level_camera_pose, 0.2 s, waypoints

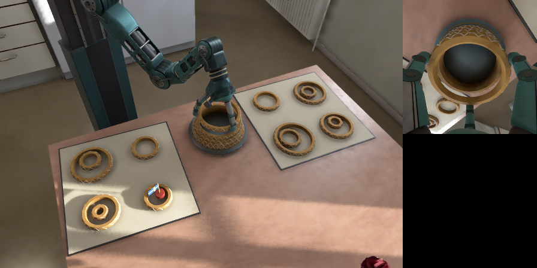R 66 840 784, 0 100 0, -52 0 86, 148, tips 0 -87 151, 74 43 151, -73 42 151. Base. Camera 948, 0 78 63, 100 0 0
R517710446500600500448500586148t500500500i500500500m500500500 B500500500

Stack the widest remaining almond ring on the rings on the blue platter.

R517714446500600500449500586141t500509503i490492503m509491504
